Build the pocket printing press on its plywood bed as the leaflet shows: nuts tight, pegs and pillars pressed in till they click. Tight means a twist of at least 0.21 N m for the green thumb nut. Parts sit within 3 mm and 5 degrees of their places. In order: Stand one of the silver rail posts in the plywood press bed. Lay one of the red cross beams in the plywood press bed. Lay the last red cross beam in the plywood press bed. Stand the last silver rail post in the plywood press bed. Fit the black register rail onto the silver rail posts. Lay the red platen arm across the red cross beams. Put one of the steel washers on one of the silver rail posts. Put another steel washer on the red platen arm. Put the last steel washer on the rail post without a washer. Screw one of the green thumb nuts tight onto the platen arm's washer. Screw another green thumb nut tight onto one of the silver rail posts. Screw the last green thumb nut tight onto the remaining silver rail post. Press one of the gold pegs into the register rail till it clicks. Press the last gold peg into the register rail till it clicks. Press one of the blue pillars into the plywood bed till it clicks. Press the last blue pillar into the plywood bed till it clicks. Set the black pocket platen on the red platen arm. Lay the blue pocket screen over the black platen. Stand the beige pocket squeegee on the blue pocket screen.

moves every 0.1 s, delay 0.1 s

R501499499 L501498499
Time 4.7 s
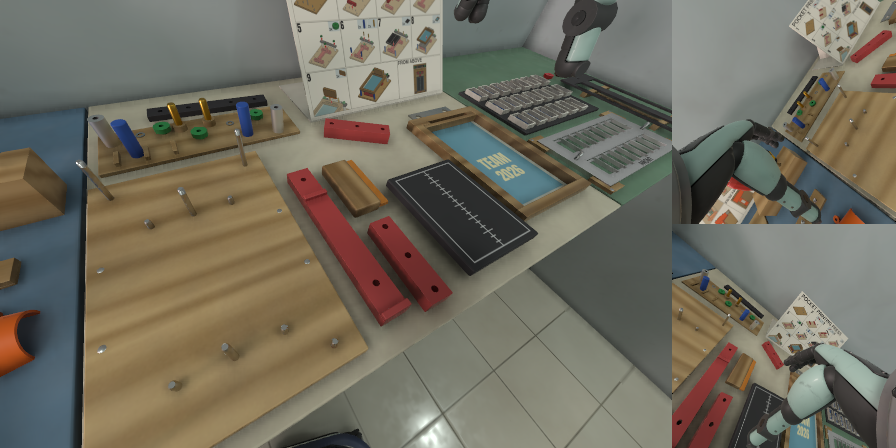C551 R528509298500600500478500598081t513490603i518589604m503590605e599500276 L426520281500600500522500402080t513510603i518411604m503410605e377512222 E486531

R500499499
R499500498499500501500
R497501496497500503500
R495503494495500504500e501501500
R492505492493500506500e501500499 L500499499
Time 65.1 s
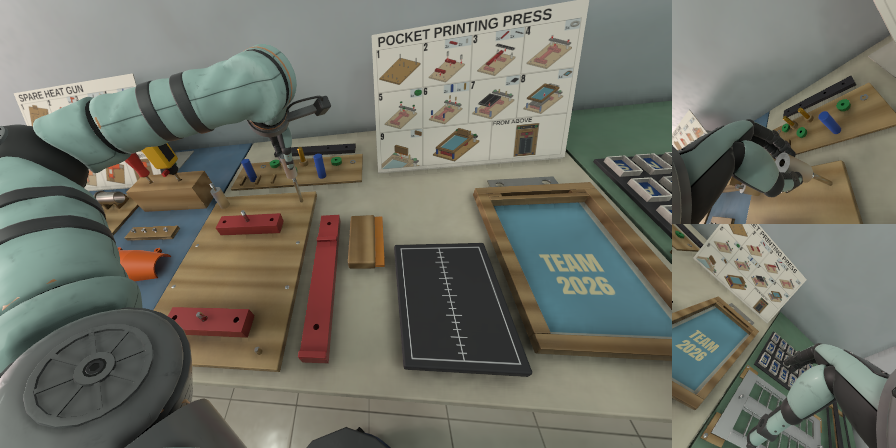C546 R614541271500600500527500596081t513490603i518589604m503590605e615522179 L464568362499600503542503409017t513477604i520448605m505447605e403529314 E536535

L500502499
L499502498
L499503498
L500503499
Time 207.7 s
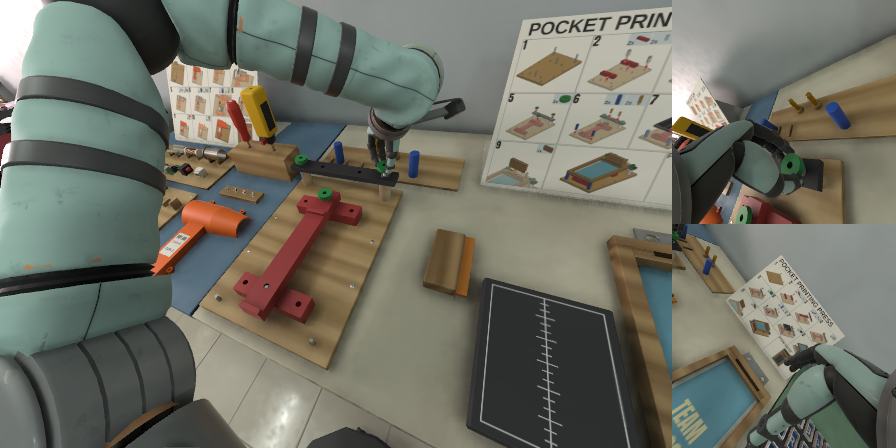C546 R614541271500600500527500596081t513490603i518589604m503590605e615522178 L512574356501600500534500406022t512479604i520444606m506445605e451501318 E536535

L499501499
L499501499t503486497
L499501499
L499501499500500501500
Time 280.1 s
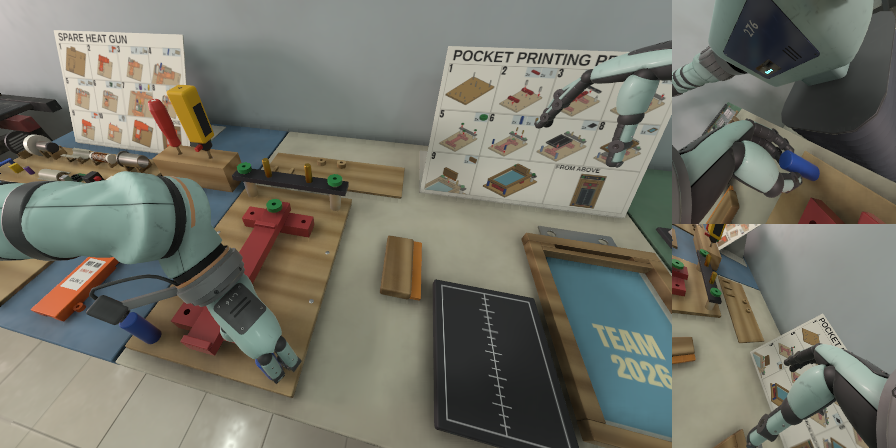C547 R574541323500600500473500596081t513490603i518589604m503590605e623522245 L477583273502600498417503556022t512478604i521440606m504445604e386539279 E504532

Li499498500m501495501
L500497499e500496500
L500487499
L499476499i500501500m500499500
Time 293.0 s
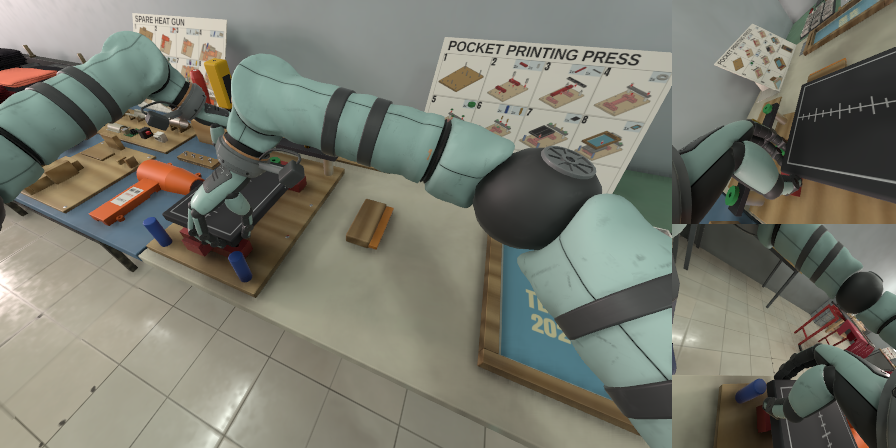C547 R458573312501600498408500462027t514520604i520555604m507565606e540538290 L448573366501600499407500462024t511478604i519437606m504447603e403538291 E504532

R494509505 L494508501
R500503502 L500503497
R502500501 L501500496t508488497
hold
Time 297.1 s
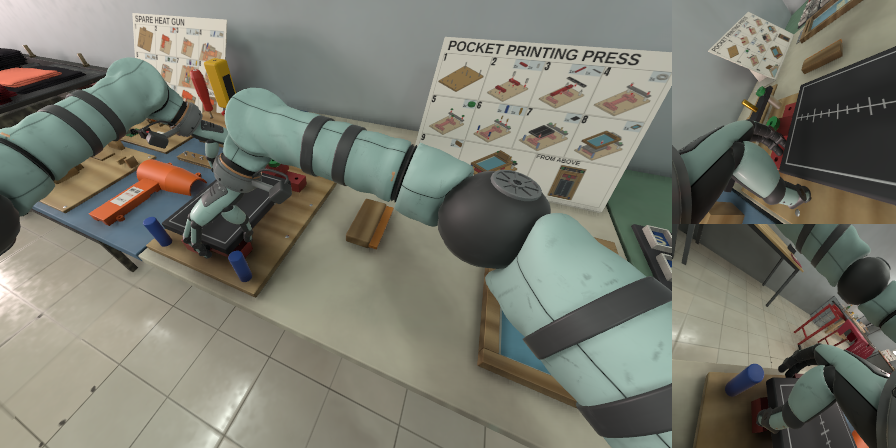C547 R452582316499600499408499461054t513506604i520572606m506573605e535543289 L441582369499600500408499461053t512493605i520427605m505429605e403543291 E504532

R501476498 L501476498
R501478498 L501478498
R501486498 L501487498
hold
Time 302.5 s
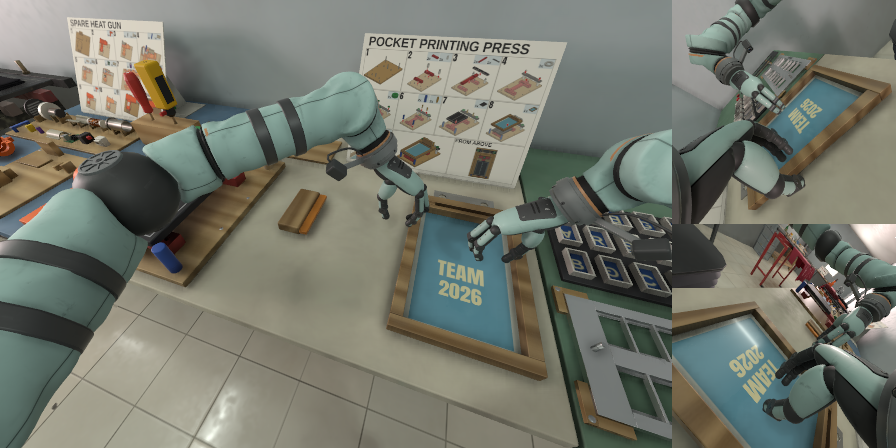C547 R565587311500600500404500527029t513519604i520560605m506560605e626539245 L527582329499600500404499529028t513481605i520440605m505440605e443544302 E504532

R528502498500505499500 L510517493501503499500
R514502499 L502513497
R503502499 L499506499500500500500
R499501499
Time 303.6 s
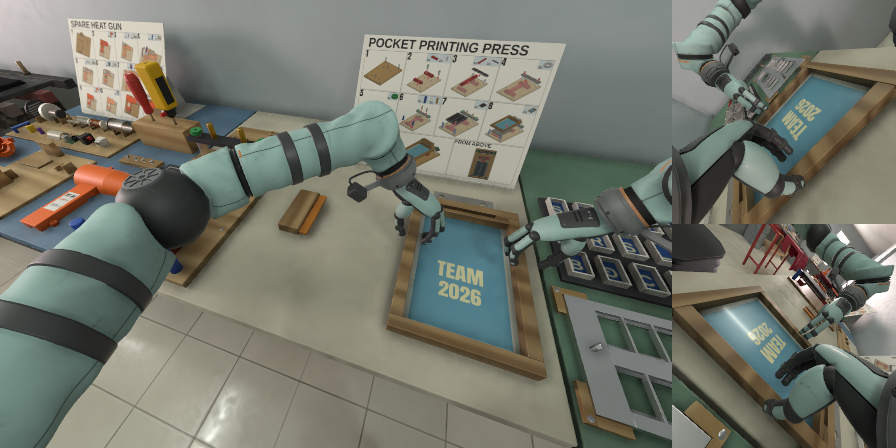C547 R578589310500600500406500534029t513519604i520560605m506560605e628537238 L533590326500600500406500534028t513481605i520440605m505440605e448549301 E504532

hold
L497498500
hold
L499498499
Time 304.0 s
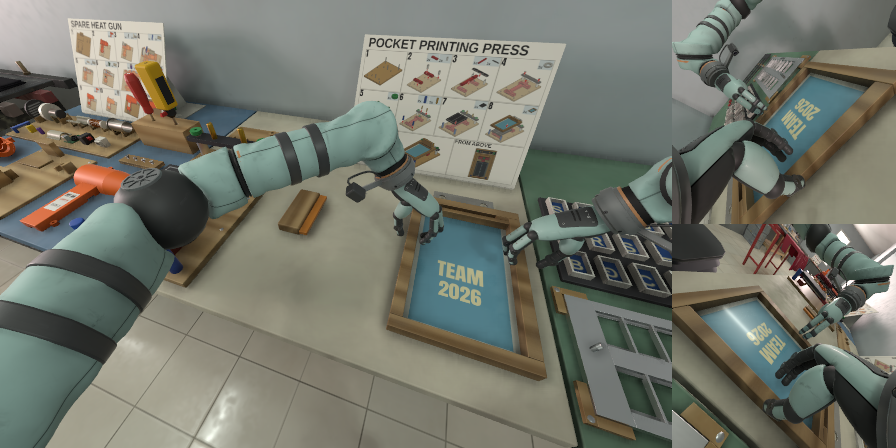C547 R578589310500600500406500534029t513519604i520560605m506560605e628537238 L533590326500600500406500534028t513481605i520440605m505440605e448549301 E504532

hold
R499501498 L499502498
R499505497500501500500 L499506498
R499509497 L499509498
R500511498 L499510498
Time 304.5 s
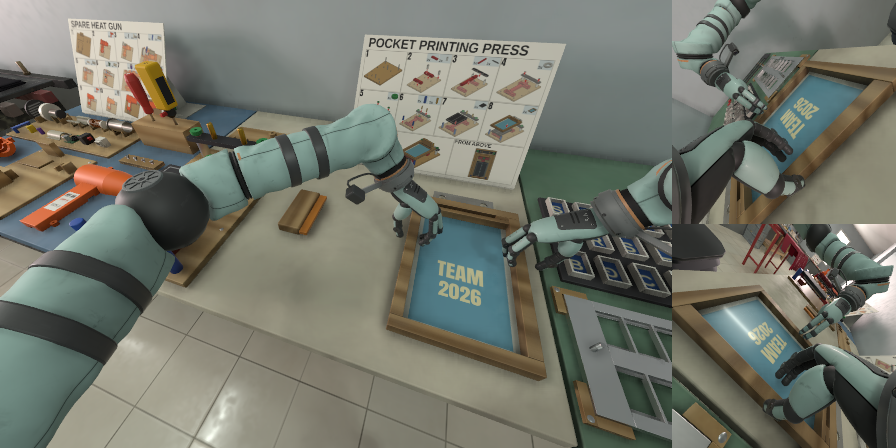C547 R578591310500600500406500534029t513519604i520560605m506560605e628538238 L533591326500600500406500534028t513481605i520440605m505440605e448550301 E504532

R500509499 L499509499
R499506499 L499506499
R498503499 L499503499
hold
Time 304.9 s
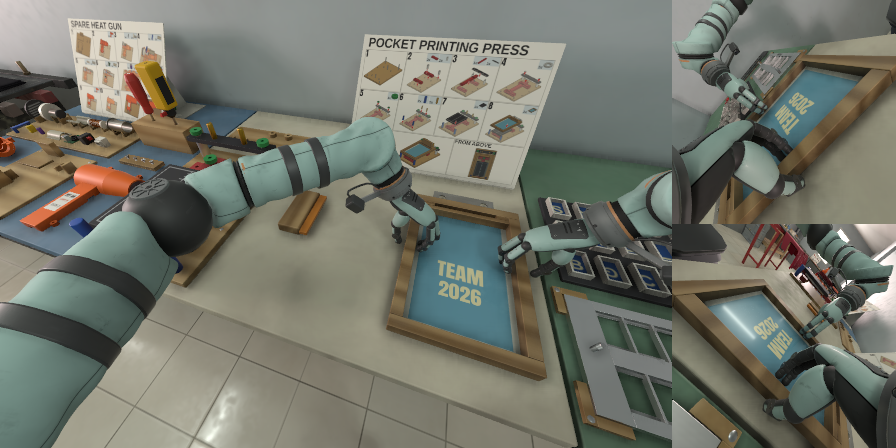C547 R578595310500600500406500535029t513519604i520560605m506560605e629539238 L533595326500600500406500534028t513481605i520440605m505440605e448553301 E504532

hold
Rt500504500i500497500m500496500 Lt500496500i500504500m500504500
Rt500505500i500496500m500495500 Lt500494500i500506500m500505500
Rt500505500m500495500 Lm500505500
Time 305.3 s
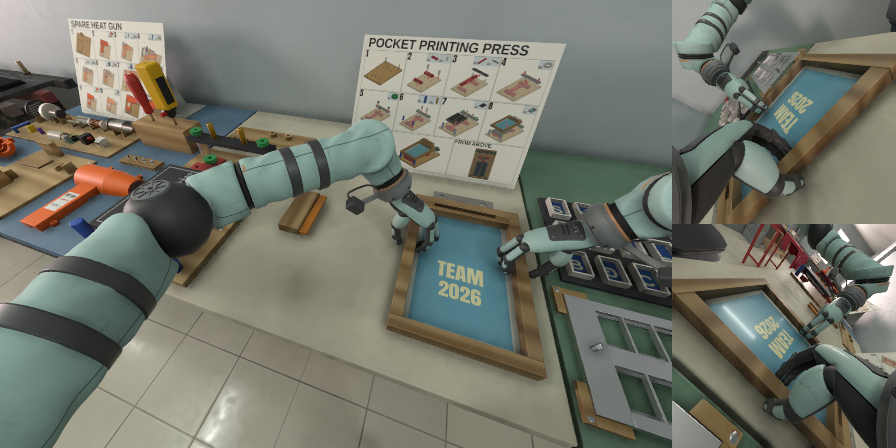C547 R578596310500600500406500534027t513519604i520559605m506559605e629539238 L533596326500600500406500534027t513480605i520441605m505441605e448553301 E504532

Rt500504500i500496500m500495500 Lt500495500i500504500m500505500
Rt500504500i500496500m500495500 Lt500496500i500500499m500500499
Rt500499500i500496500m500500499 Lt500499499i500502499m500501499
Rt500501500i500499500m500498499 Lt500493498i499505499m500505498
Rt500508498i500499499m500496498 Lt501488496i499509498m500508497
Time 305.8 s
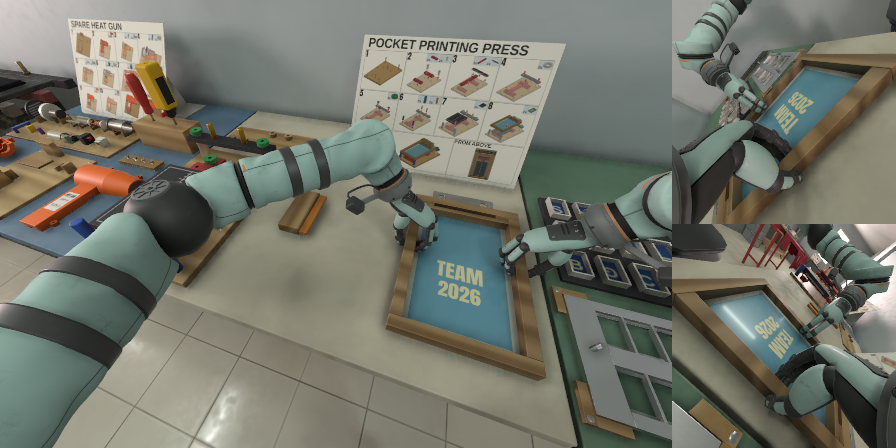C547 R577596310500600500406500534018t513524605i520554605m506554606e629539238 L533596326500600500406500534018t513475605i520444605m505444605e448553301 E504532

Rt501514496i499496499m499493498 Lt501485495i499510497m499509497
Rt501517495i499493498m499491497
R499497499 L499497498
R499495499i499493498 L499495498
R499490499 L499490499
R499480499 L499480499
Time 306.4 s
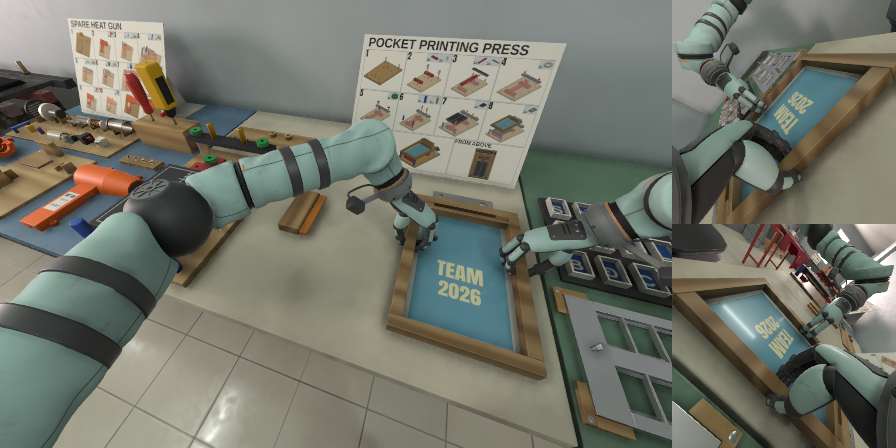C547 R578595310500600500406500534015t513526604i520553605m505553605e629539238 L533596326500600500406500534015t513474604i520446605m505446605e448553301 E504532

R499471499 L498471498
R499468499 L498468498
R499468499 L498468499e503481500
R499469499e497491503 L499468499
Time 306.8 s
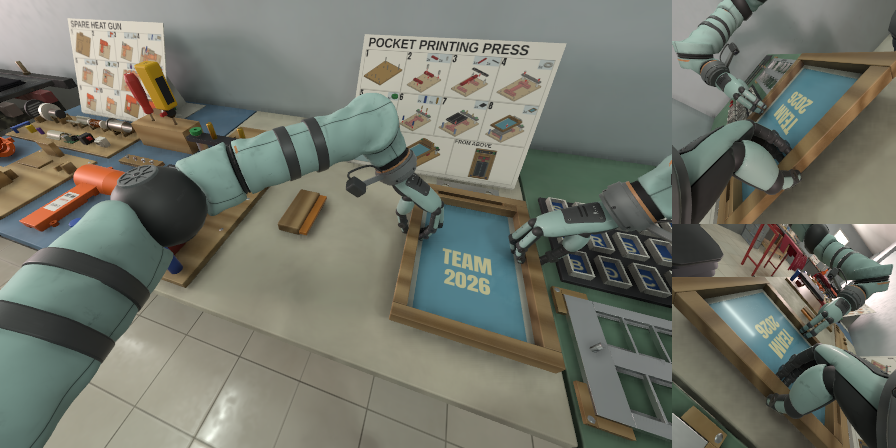C547 R578585310500600500406500534015t513526604i520553605m505553605e628536237 L533585326500600500406500534015t513474604i520446605m505446605e448547301 E504532

R500469499 L499469499
R500468499 L499468499
R499469498 L499468498
R498469498 L498469498
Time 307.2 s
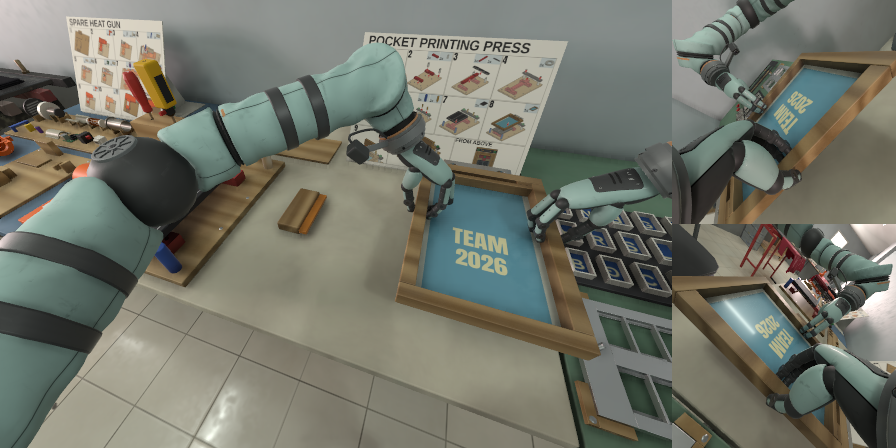C547 R578573309500600500406500534015t513526604i520554605m505554606e628531236 L533573326500600500406500534015t513474604i520446605m505446605e449538301 E504532

R499472499 L498472498
R499482499 L499482499
R499492499 L499492499
hold
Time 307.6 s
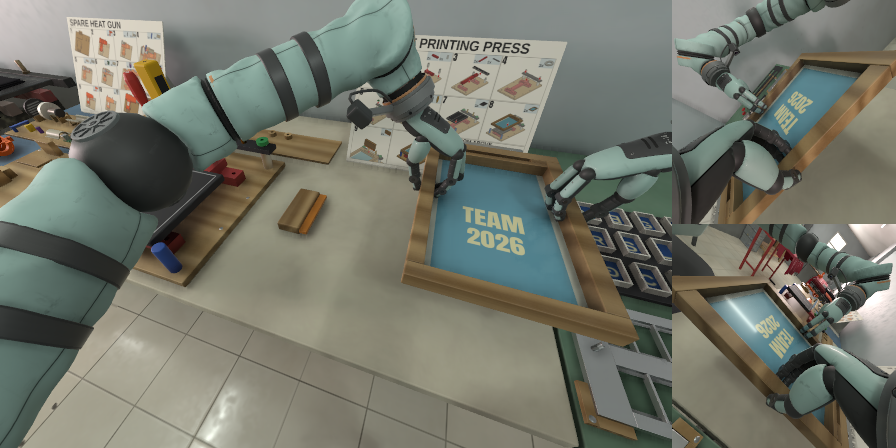C547 R578561309500600500406500534015t513526604i520554605m505553606e627529237 L533561326500600500406500534015t513474604i520446605m505446605e451533300 E504532

R499497499
hold
hold
hold
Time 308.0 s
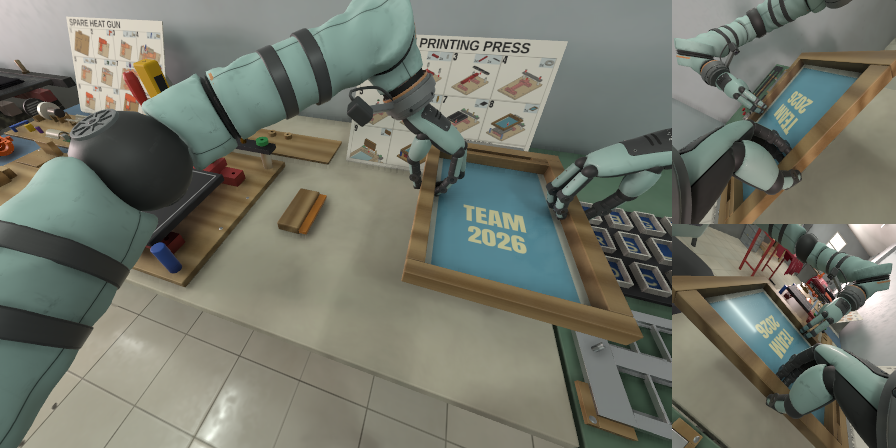C547 R578561309500600500406500534015t513526604i520554605m505553606e627529237 L533561326500600500406500534015t513474604i520446605m505446605e451532300 E504532

B500501500
B502506500
B504514500
B506523500
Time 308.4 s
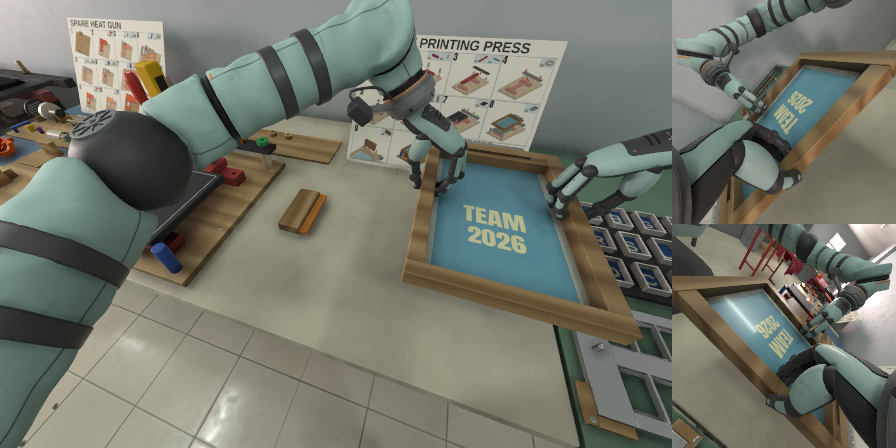C547 R577561310500600500406500534015t513526604i520553605m505553606e626529238 L533561326499600500406499534015t513474604i520446605m505446605e450532300 E504532

B509532500
B512540500
B513548500
B514553500
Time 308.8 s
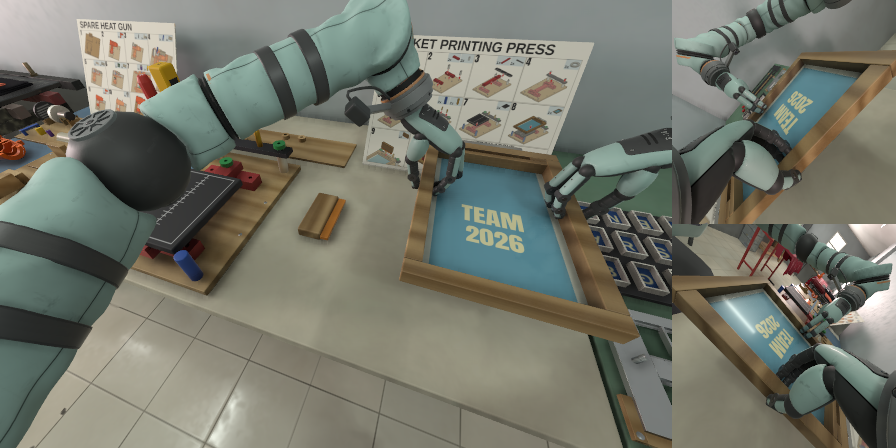C547 R577561310500600500406500534015t513526604i520553605m505553606e623529239 L532561326500600500406500534015t513474604i520446605m505446605e447533301 E504532

B516558500
B518562500
L498498499 B518565500
B518566501
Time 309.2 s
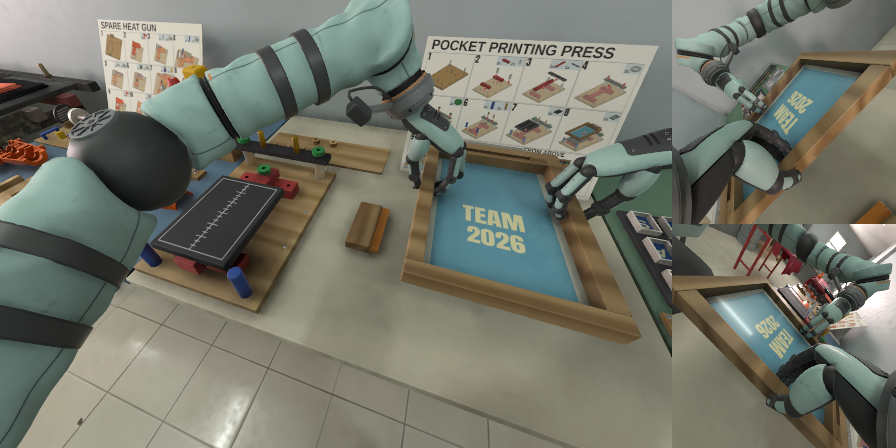C547 R577561310500600500406500534015t513526604i520554605m505553606e626529238 L533561326500600500406500534015t513474604i520446605m505446605e450533300 E504532

B518566501
B518564500
B517561500
B516558500
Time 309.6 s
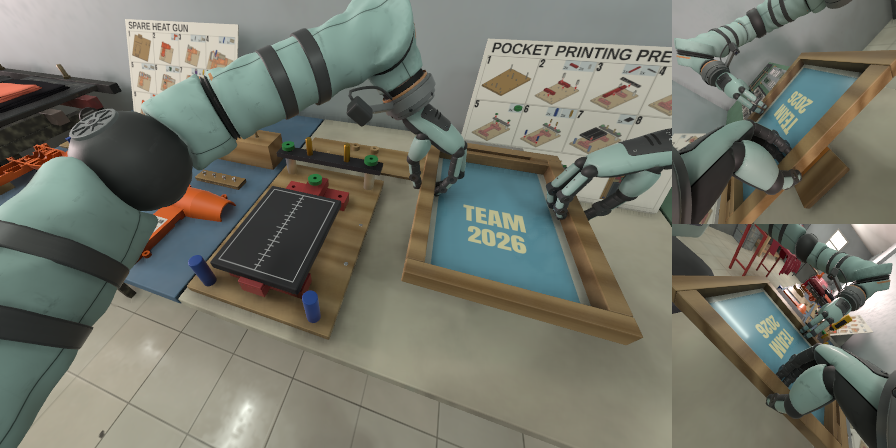C547 R578561309500600500406500534015t513526604i520554605m505553606e627529237 L533561326500600500406500534015t513474604i520446605m505446605e451532300 E504532

B515553500
B513546500
B511539500
B509532500
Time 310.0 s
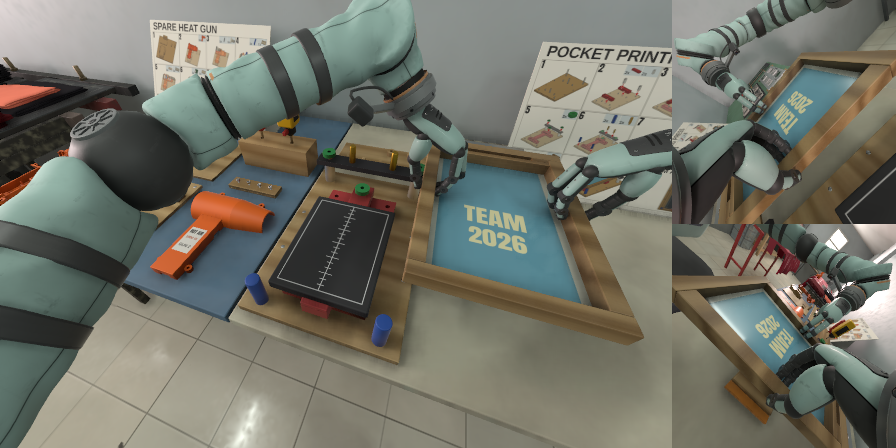C547 R578561309500600500406501534015t513526604i520554605m505553606e628529237 L533561326500600500406500534015t513474604i520446605m505446605e452532299 E504532

B506523500
B504514500
hold
hold
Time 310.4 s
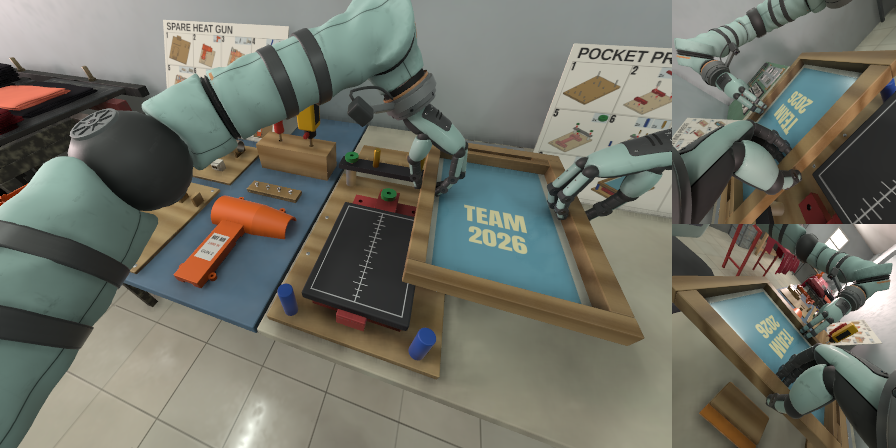C547 R578560309501600500406501534015t513526604i520554605m505553606e628529237 L533561325500600500406500534015t513474604i520446605m505446605e452532299 E504532

hold
hold
hold
R495497499 L495498499
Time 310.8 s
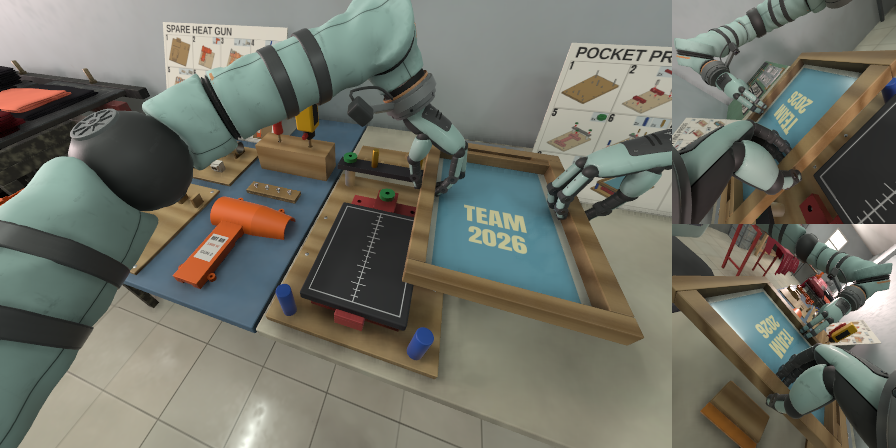C547 R578561309500600500406500534015t513526604i520554605m505553606e626529237 L533561326500600500406500534015t513474604i520446605m505446605e450532300 E504532

R487498500 L487498500
R477498502 L476498501
R464497503501500500500 L464498502501500500500
R455497504 L454497504501500499500
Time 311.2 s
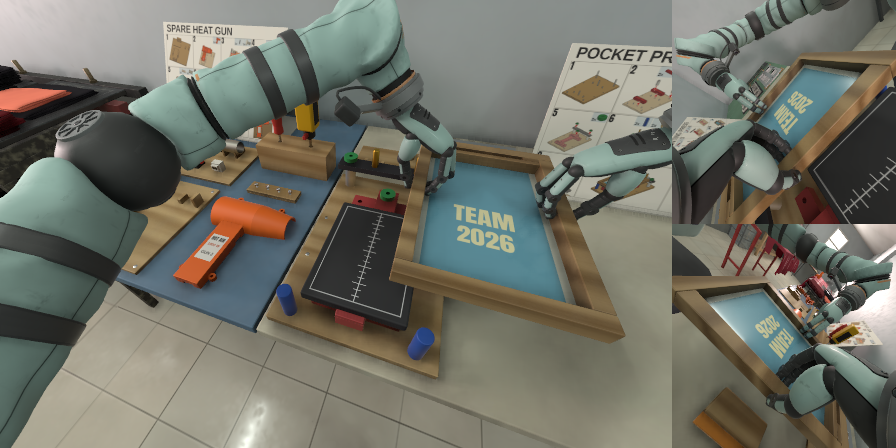C547 R572561310500600500406500534015t513526604i520553605m505553606e626530240 L528561326500600500406500534015t513474604i520446605m505446605e445533300 E504532

R450497504501500499500 L450497504501500499500
R450497505502500499500 L450498504
R452497504 L451497504500500500500e464501494
R455499503501499500500e481500531 L454499504500500500500e467501492
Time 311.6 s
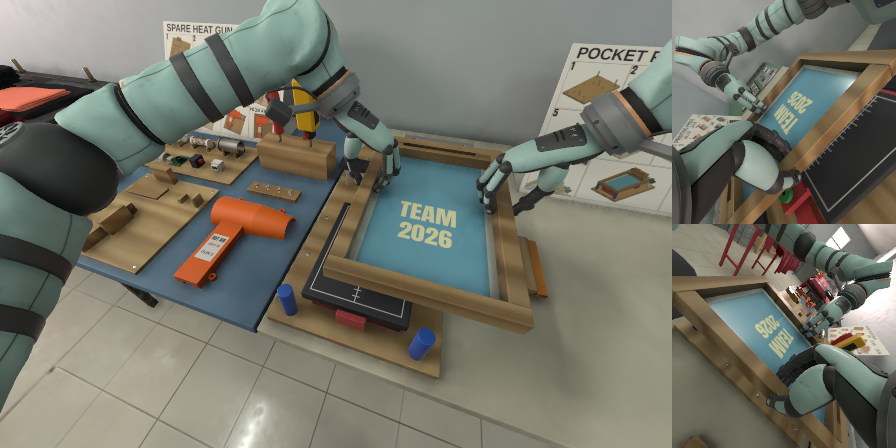C547 R555561312502600501406501534015t513526604i520553605m505553606e621531252 L511561328501600502406500534015t513474604i520446605m505446605e427535300 E504532

R466505502 L466505503
R480510501501500500500 L480510501
R492509500 L491509499
R499505499 L498503499
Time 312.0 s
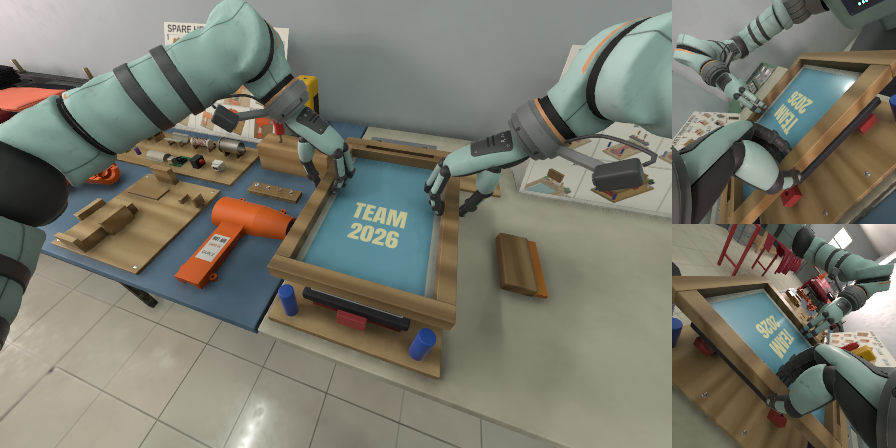C547 R538563315502600502406501534015t513526604i519553605m505553606e616532262 L494564331501600502406501534015t513474604i520446605m505446605e416537297 E504532

L500500499
R500499499
L499499498501500500500
hold
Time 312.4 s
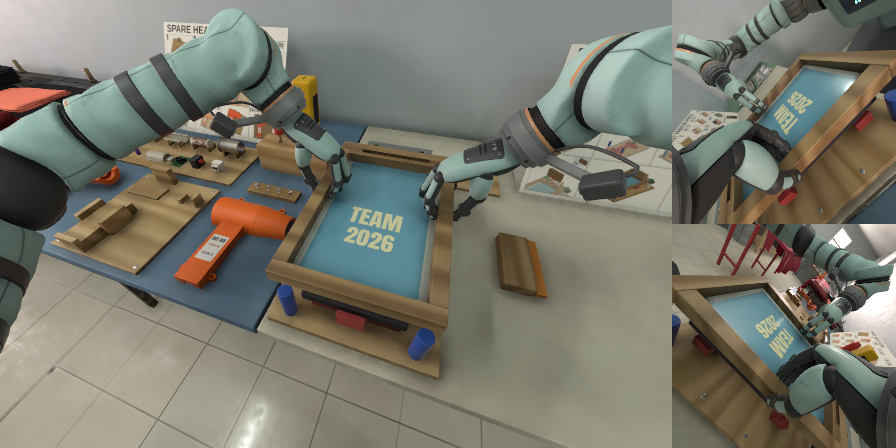C547 R538565315502600503406501534015t513526604i519553605m505553606e615533263 L493565331501600502406500534015t513474604i520446605m505446605e415538297 E504532

hold
hold
R501499498 L501498499
R501500497500501500500 L502500499500501500500
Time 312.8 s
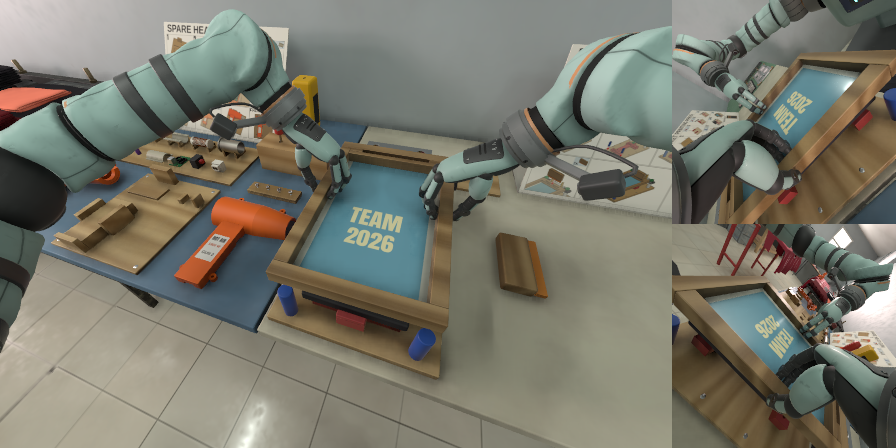C547 R538565315502600503406501534015t513526604i519553605m505553606e615533263 L493566331501600503406500534015t513474604i520446605m505446605e415538297 E504532

R501501498 L501501499
R500501499 L500501499
R499502499 L499502499
R499502498 L499502498
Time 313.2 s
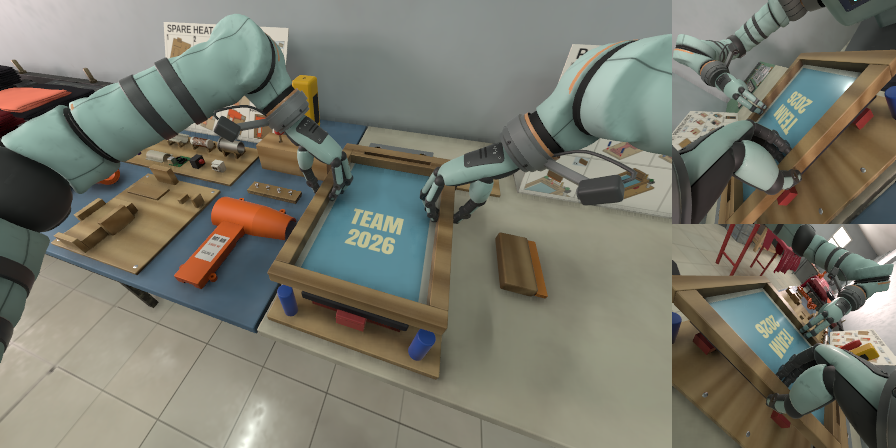C547 R538566315502600503406501534015t513526604i519553605m505553606e616534262 L493567331501600503406500534015t513474604i520446605m505446605e415539297 E504532

R500502498 L499501498
R500501499 L499501499
R500500499
hold
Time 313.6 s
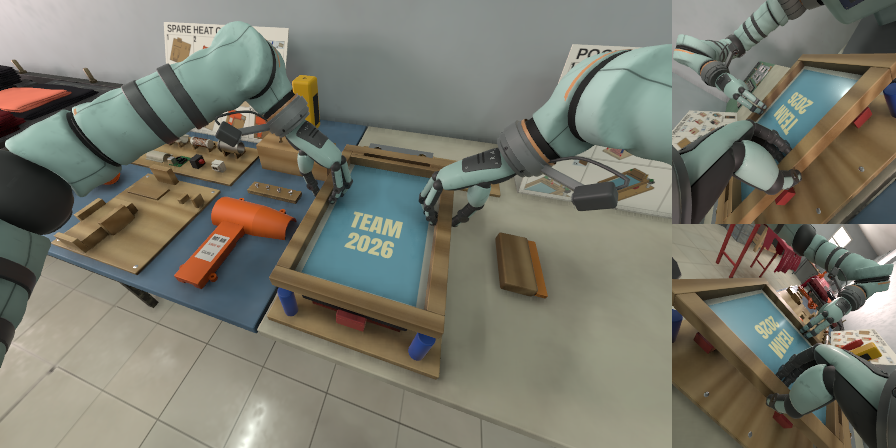C547 R538568315502600502406501534015t513526604i519553605m505553606e616534262 L493568331501600503406500534015t513474604i520446605m505446605e415540297 E504532

hold
R501498499498500501500 L501499499498500501500
R501498499497500501500 L501499499497500501500
R501498500 L501498500
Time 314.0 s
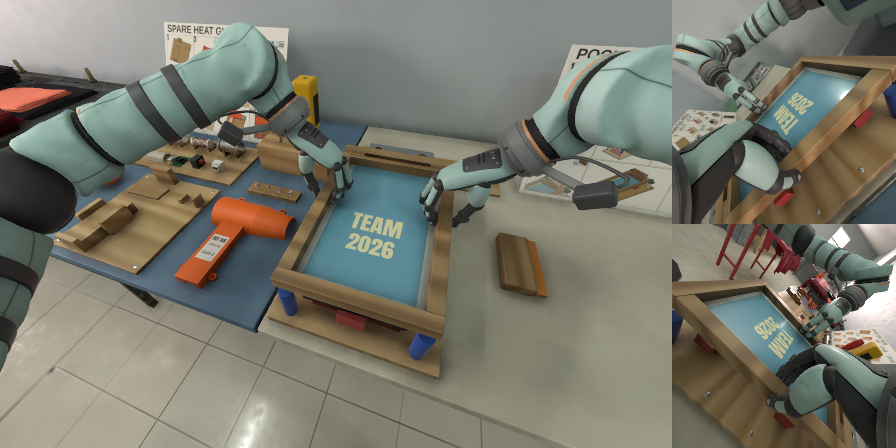C547 R538568315501600501406500534015t513526604i519553605m505553606e616535262 L494569331500600501406500534015t513474604i520446605m505446605e416540297 E504532

R500498501 L499498500
R498498500 L498498500
R497498500 L497498500
R497498499 L497498499
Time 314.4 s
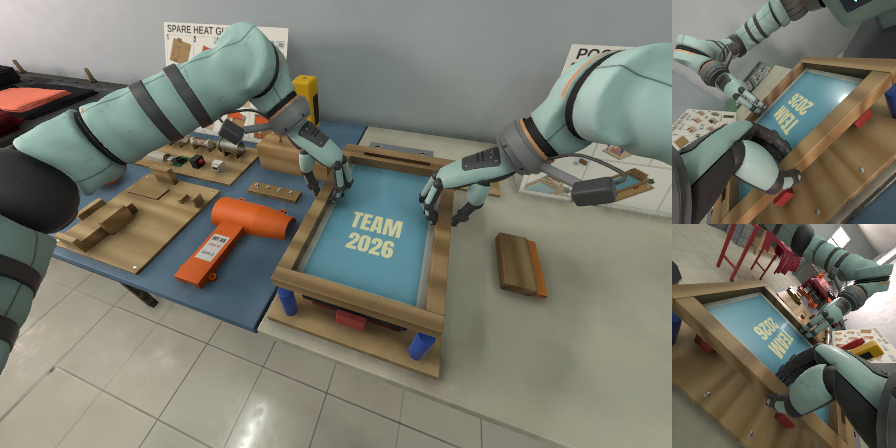C547 R538568315501600500406501534015t513526604i519553605m505553606e616535263 L493569331500600500406500534015t513474604i520446605m505446605e417540298 E504532

R498498498 L498498497
R499498496 L499498496t501485495i498509498m501507498
R500498496 L499499496
R501499497 L500499497
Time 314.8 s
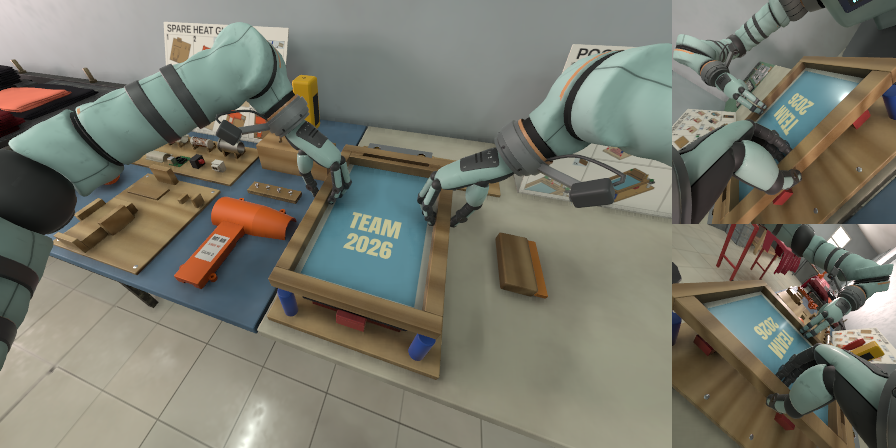C547 R538568314501600500406501534015t513526604i519553605m505553606e616535263 L493569331500600500406500534015t513474604i520446605m506446605e416540297 E504532

R501499498 L501498498
R502498499 L502498499
R502498500
R500498500 L499499500
